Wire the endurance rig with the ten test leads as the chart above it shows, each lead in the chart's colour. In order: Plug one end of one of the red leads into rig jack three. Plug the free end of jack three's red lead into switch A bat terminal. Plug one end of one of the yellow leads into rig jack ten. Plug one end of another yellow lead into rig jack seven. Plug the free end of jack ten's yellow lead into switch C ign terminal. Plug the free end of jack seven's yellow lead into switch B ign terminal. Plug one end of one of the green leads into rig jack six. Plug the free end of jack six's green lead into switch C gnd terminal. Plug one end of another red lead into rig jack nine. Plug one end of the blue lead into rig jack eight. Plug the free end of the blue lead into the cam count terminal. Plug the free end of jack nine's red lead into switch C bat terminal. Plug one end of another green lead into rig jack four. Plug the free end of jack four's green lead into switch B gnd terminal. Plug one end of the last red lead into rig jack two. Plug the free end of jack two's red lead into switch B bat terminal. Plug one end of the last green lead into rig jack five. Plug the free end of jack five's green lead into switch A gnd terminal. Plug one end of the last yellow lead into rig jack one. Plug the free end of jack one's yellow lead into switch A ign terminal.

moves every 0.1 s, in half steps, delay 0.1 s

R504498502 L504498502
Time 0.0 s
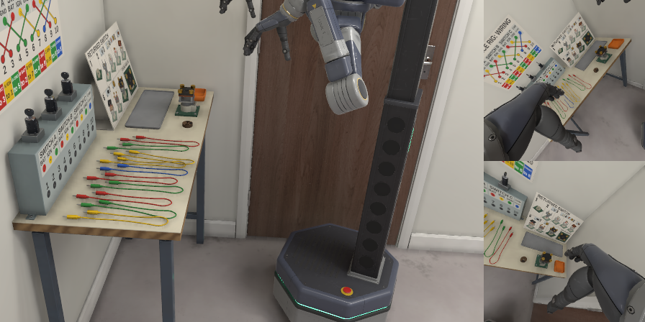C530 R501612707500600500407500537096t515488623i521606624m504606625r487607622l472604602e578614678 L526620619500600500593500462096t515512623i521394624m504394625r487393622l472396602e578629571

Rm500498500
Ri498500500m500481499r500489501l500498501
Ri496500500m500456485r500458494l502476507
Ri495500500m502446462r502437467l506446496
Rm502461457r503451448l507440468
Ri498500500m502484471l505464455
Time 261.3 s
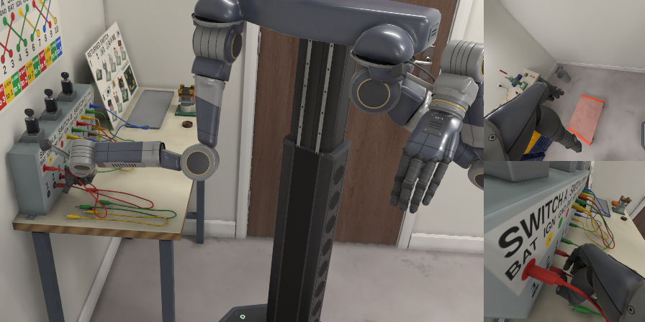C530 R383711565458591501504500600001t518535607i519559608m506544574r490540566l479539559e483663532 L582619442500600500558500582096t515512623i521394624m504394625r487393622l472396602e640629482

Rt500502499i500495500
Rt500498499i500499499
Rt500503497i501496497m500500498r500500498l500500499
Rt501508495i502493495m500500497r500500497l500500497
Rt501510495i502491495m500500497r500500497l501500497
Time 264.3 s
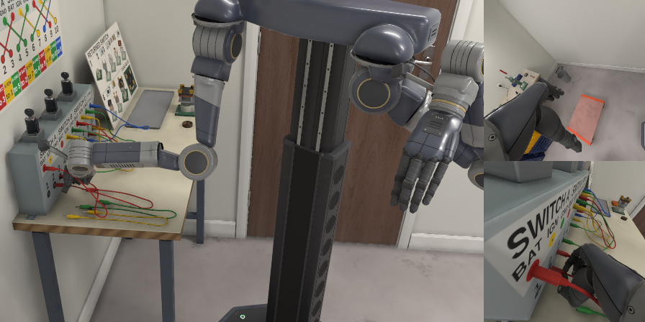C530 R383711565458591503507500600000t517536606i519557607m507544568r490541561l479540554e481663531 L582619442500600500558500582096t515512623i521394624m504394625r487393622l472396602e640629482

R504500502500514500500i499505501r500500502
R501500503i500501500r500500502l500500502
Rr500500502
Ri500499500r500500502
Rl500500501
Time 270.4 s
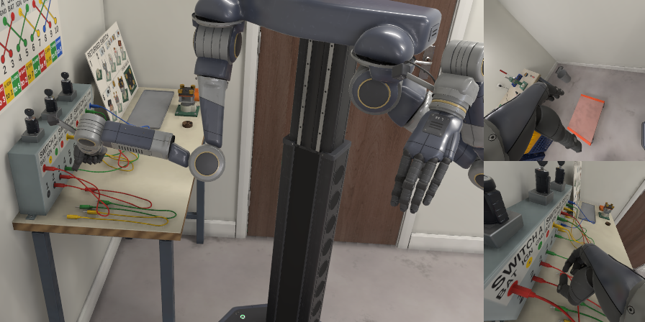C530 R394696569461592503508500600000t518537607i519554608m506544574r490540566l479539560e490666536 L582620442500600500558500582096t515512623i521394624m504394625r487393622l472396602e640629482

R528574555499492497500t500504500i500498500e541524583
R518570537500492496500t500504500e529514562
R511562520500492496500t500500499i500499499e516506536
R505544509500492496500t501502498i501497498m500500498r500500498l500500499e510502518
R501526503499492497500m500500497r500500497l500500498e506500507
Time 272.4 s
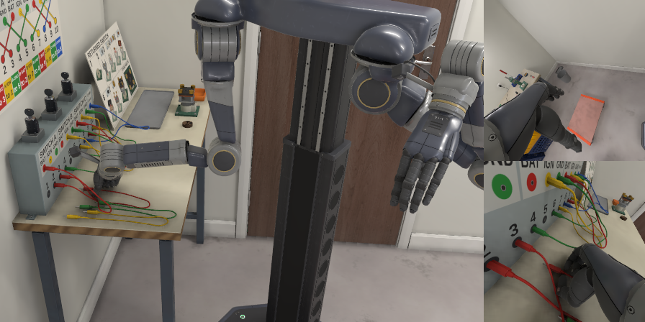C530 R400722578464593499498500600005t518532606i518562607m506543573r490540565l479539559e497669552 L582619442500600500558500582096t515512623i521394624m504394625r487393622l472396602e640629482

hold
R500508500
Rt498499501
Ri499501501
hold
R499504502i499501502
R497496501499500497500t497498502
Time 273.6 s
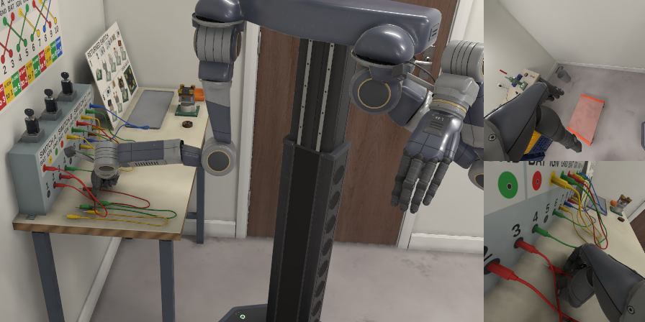C530 R399722578470595500499500600007t516531606i518563608m506543574r490540566l479539560e492670551 L582619442500600500558500582096t515512623i521394624m504394625r487393622l472396602e640629482

hold
hold
R499508502t501504501i501495500
hold
hold
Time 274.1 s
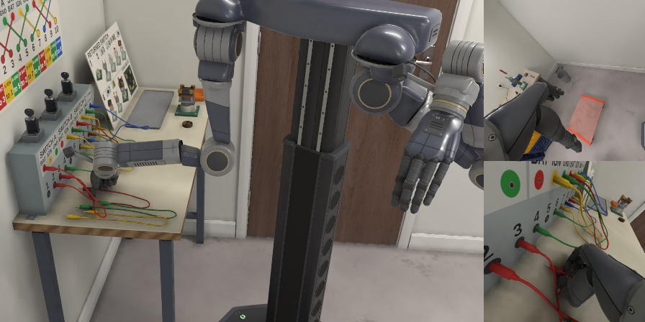C530 R399722578470595500499500600003t517533606i519559608m506543575r490540566l479539560e493670551 L582620442500600500558500582096t515512623i521394624m504394625r487393622l472396602e640629482

Ri500495500
Rt500502501
Rt500502501i500496501
Rt500503500i501496500
Rt500499500i500499500
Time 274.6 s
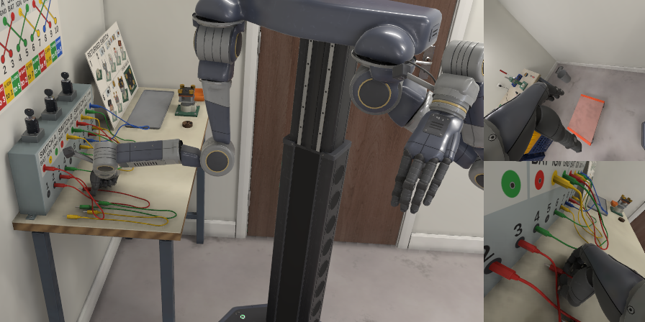C530 R398722578470595500499500600000t518536606i519554608m506543575r490540566l479539560e493670551 L582620442500600500558500582096t515512623i521394624m504394625r487393622l472396602e640629482

Rt500502499i500497499m500500499r500501499l500500499
Rt500505498i501495497m500500497r500500497l500500497
Rt500506498i501494497l501500497
Rm500500497r500500497
Rm500500497r500500497l501501497
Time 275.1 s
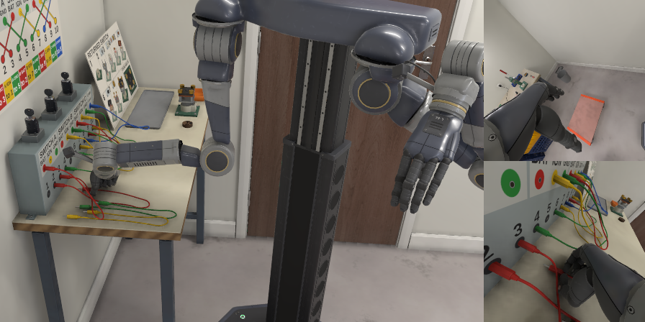C530 R398722578470595500499500600000t518536605i519553607m507543571r491540563l479539557e492670551 L582620442500600500558500582096t515512623i521394624m504394625r487393622l472396602e640629482

Rm500500497
Rm500500497r500500497l500500498
Rm500500497r500500497l500500498
hold
R510506502m500500497r499501498l500501498
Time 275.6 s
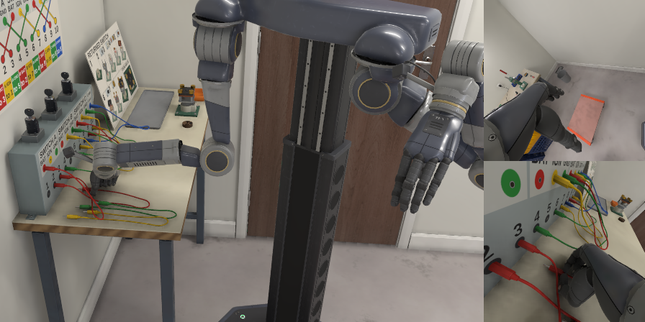C530 R398722578470595500499500600000t518536605i519553607m507544567r491540558l479540553e492670551 L582620442500600500558500582096t515512623i521394624m504394625r487393622l472396602e640629482

R528504502
R537498501e517502635
R542494504499502502500m500501498r500501499l500501499
R544486505
R537474501t501506497r500502499l500501499
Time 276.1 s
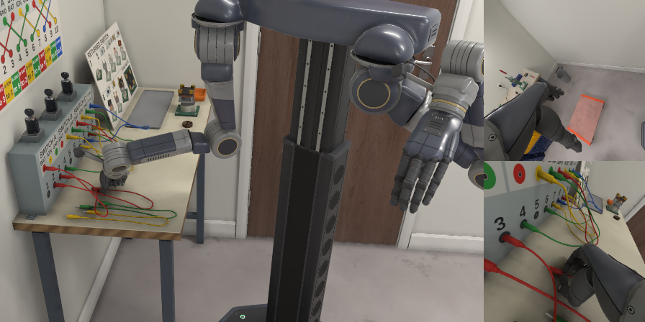C530 R408721579469595501500499600000t517536606i519552607m507544563r490541557l478541551e495668582 L582619443500600500558500582096t515512623i521394624m504394625r487393622l472396602e640629482

R525462498497500501500
R512452499499500502500
R498450504499502502500t501505498i501496498
R491454509499502502500t501506498i501495498e495502496
R486456516501500503500t501504499i501497499
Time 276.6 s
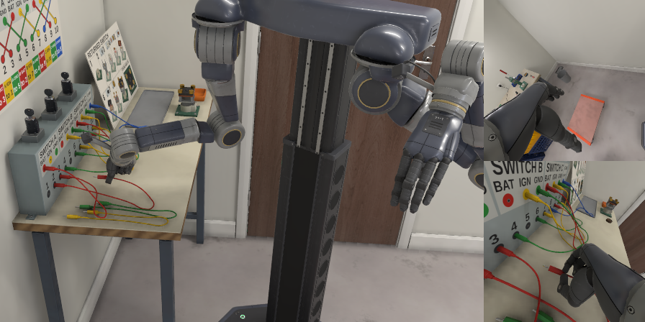C530 R410709579467595500501500600000t518537606i519553607m507545563r490542556l478542551e496667587 L582619442500600500558500582096t515512623i521394624m504394625r487393622l472396602e640629482

R482458520501500503500t500503499m500500501r500500501l500500501
R481460522500502504500m500500502r500500502l501499502
R481460522m500500503
R477460522500500504500r500499502e491508467
R473460521e484510462
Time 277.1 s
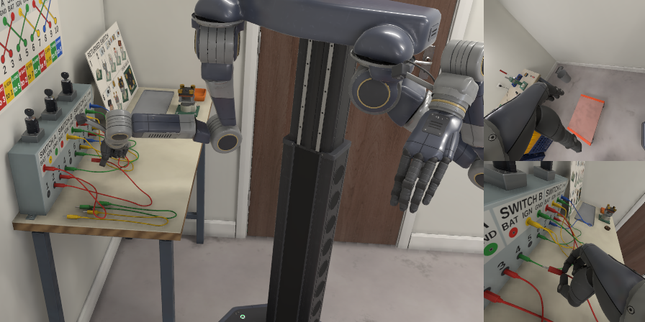C530 R405697585465594500502500600000t517537606i520553608m507545566r490542558l479541553e495669580 L582619442500600500558500582096t515512623i521394624m504394625r487393622l472396602e640629482

R470468522501502503500e473504481
R464478516501502503500
R455486512500502504500l500500501
R450492508500502504500
R458498505500500504500t501504498
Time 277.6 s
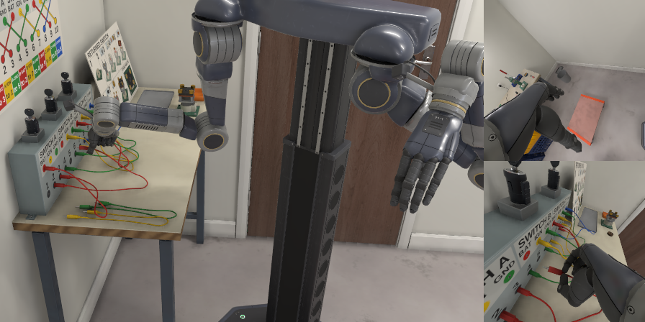C530 R394692588462593502503500600000t517537606i520553608m507545566r490541559l479541554e483667586 L581619442500600500558500582096t515512623i521394624m504394625r487393622l472396602e640629482

R472498503i500496498r500501499l500500499
R487498500m500500499
R496498500499500502500t500503499i500497499
Rm500499500
Rr500500501l501500501
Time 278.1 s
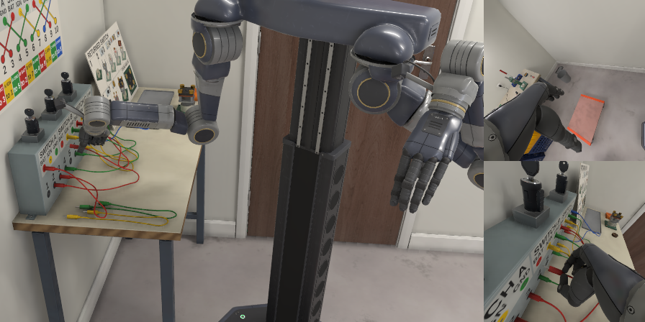C530 R390691588461592501503500600000t517536607i519553608m507544565r490542558l478541553e479665588 L581619442500600500558500582096t515512623i521394624m504394625r487393622l472396602e640629482

Rm500500501
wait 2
R496500509
R491500516
R488500512
R489500504
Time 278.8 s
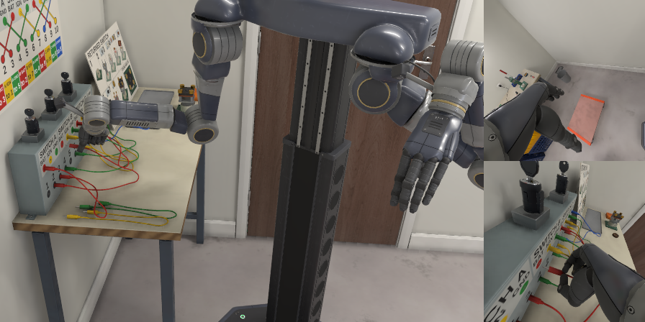C530 R388691590461592501503500600000t517536607i519553608m507544566r490542559l479541554e478665589 L581619442500600500558500582096t515512623i521394624m504394625r487393622l472396602e640629482

R490500502
R490500502
R492496498
R495492496
R494488495500500500500t502504498i501496497
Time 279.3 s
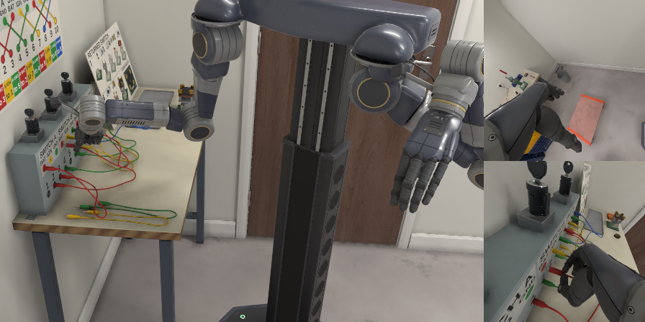C530 R386691590461592501503500600000t516536607i519553609m507544566r490542559l479541554e475664591 L582619442500600500558500582096t515512623i521394624m504394625r487393622l472396602e640629482

R494490495t502505498i501495497m500500499r499500499l500500499
R495494496i501494496m500500498r499500498
Rt501506497i501493496l500501498
Rt501507497m500501498r500501498
Rr500501498
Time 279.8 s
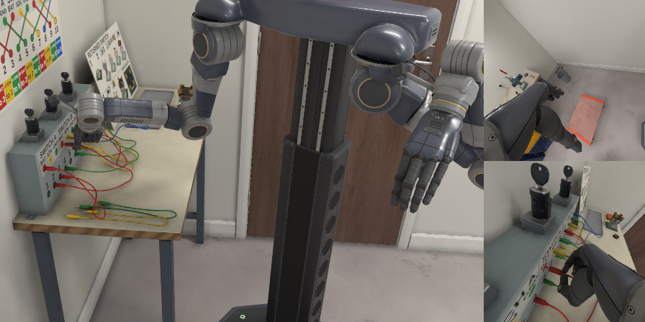C530 R386690589461592502504500600000t517537606i519553609m507544564r490542558l478541552e474663591 L582619442500600500558500582096t515512623i521394624m504394625r487393622l472396602e640629482

Rt502508496i502491495
R490498498t502513493i503487491
R485496495t503516491i504484489
R485496495
R481498498
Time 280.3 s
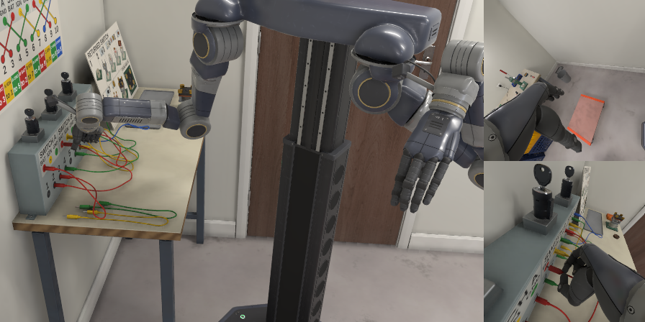C530 R385689588462592501504500600000t517538606i519553608m507545563r490543556l478542551e472663591 L582619442500600500558500582096t515512623i521394624m504394625r487393622l472396602e640629482

R476498500m500500499
R472498498
hold
hold
R493498501
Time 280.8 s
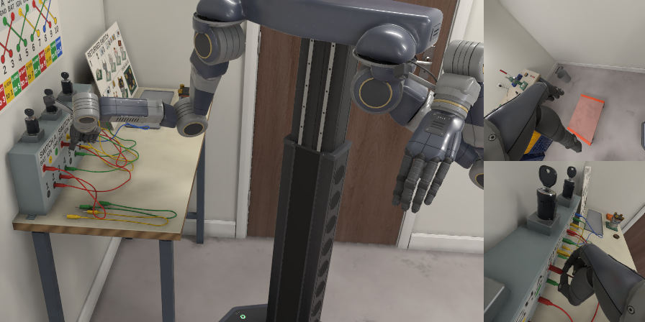C530 R383689588462592501504500600000t517538606i519553609m507545562r490543556l478542551e470662592 L582619443500600500558500582096t515512623i521394624m504394625r487393622l472396602e640629482

R504498502
R504498500
hold
hold
hold
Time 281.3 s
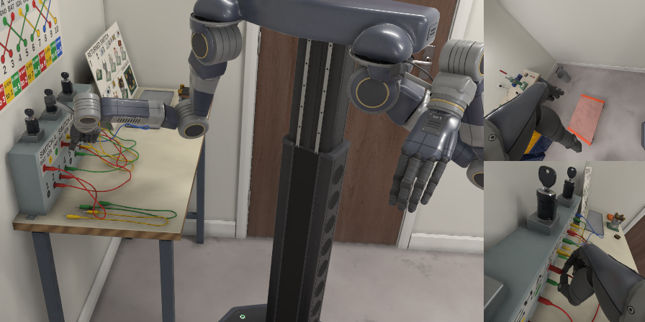C530 R384689588461592501503500600000t517538607i519553609m507545562r490543556l478542551e472663591 L581619443500600500558500582096t515512623i521394624m504394625r487393622l472396602e640629482

Rt502515490
Rt501511493i502489492m500500502r500499502l501499501
R502498501t500501498i500500497m500499506r500497504l501499504
Rt500495500i499507499m499500508r500498508l501498507
Rt500493500i499508499m499498508
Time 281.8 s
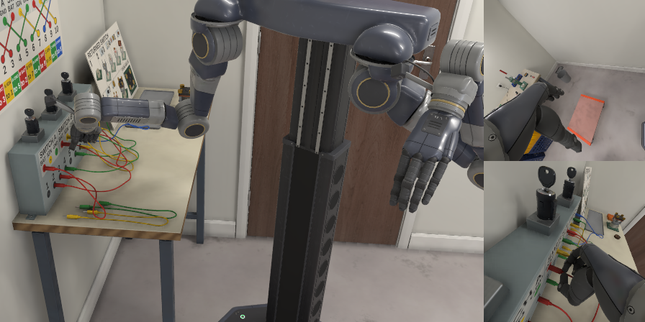C530 R384689588461592501503500600000t518537606i519556607m507544568r490540561l479540555e472662591 L581619442500600500558500582096t515512623i521394624m504394625r487393622l472396602e640629482

Ri499508500r500500504l500500503
Ri499503500m500499503r500500502l500500502
Rt500500501
Rm500501501r500500501
R502500501t500501500i500499500
R504500502
R508496502
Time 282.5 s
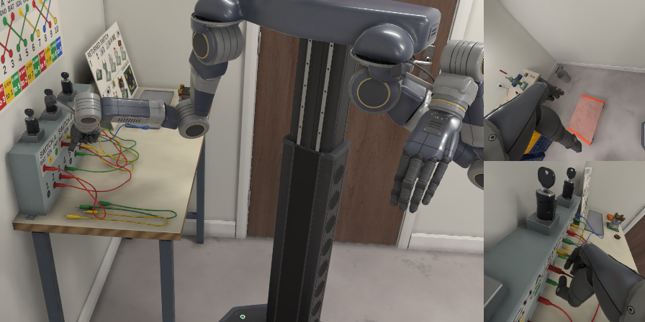C530 R384689588461592501503500600005t518532607i518562608m506543574r490540566l479539560e472663591 L581619442500600500558500582096t515512623i521394624m504394625r487393622l472396602e640629482

R515492500
R522482499
R524474500
R517482501
hold
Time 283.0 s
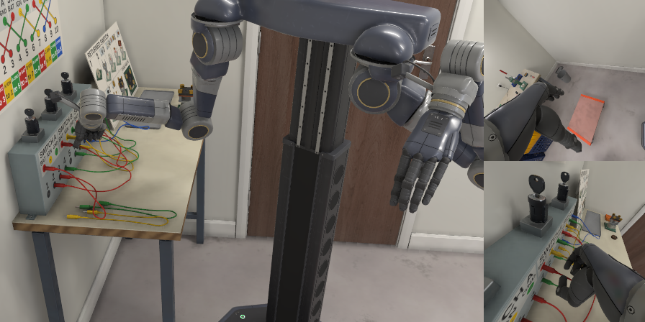C530 R388685588461592501503500600005t518533606i518562608m506544574r490540566l479539560e475664591 L581619442500600500558500582096t515512623i521394624m504394625r487393622l472396602e640629482

hold
hold
hold
R519498493
R539500483500502500500
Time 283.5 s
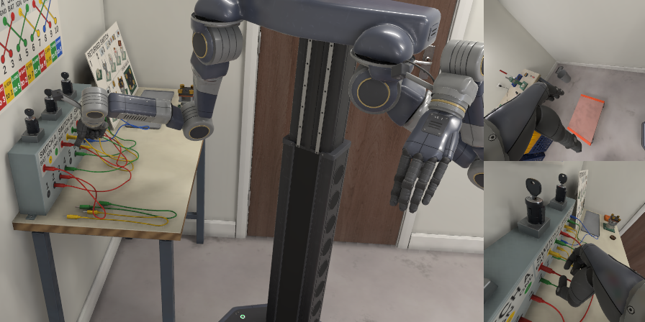C530 R389685588461592501503500600005t518533606i518562608m506544574r490540566l479539560e476664590 L581619442500600500558500582096t515512623i521394624m504394625r487393622l472396602e640629482

R548520467
R550540457501504498500
R544542456e550522439
R536538466499504497500e546516438
R531534470e540508452
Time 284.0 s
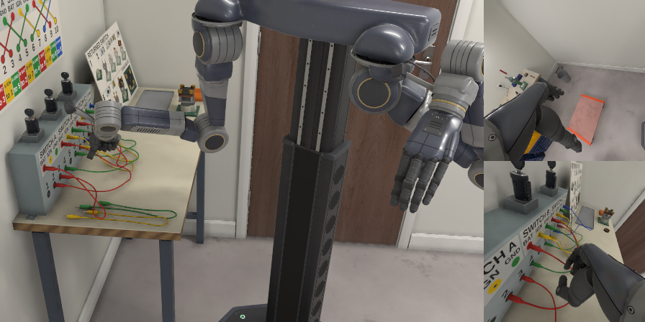C530 R402692578462592502506500600005t518533606i518562608m506544574r490540566l479539560e490670576 L582619442500600500558500582096t515512623i521394624m504394625r487393622l472396602e640629482

R531534466500502500500e523500497
R538540460500504500500e508496530
R545548459e502492538
R548552454499502497500e499492530
R548554454499504497500e494496517
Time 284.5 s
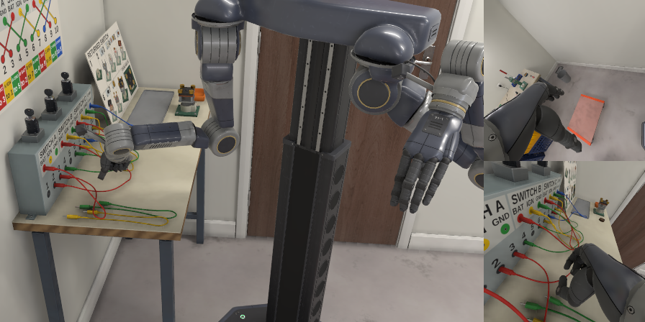C530 R412704568462592504509500600005t518533606i518562608m506544574r490540566l479539560e493668581 L582619442500600500558500582096t515512623i521394624m504394625r487393622l472396602e640629482

R538552460499504497500e496500505
R525546474499504497500e497500497
R512534488497504497500
R503522497
R499510502499502497500
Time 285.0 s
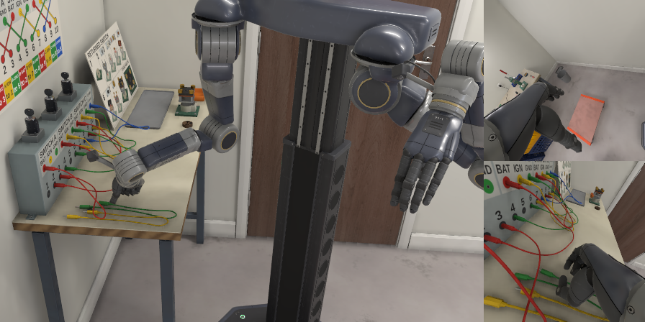C530 R419716560464593504513500599005t518533606i518562608m506544574r490540566l479539560e492668581 L582619442500600500558500582096t515512623i521394624m504394625r487393622l472396602e640629482

hold
hold
hold
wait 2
R499498502
hold
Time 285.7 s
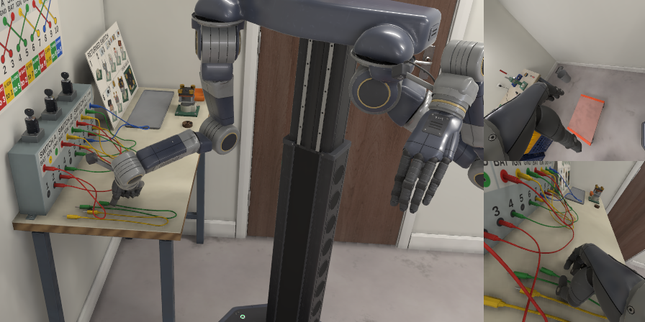C530 R419716560465593505513500599005t518533606i518562608m506544574r490540566l479539560e492669580 L582619442500600500558500582096t515512623i521394624m504394625r487393622l472396602e640629482

hold
R487508505
R477516507
R480524504
R486528502
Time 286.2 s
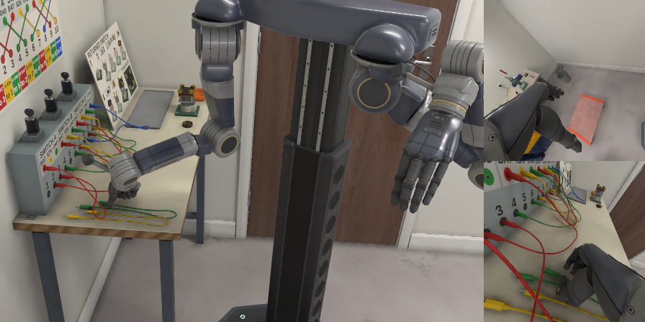C530 R416719560465594505513500599005t518533606i518562608m506544574r490540566l479539560e493670575 L582619442500600500558500582096t515512623i521394624m504394625r487393622l472396602e640629482

R492522503
R497514503
R498508504
hold
Rt500499501
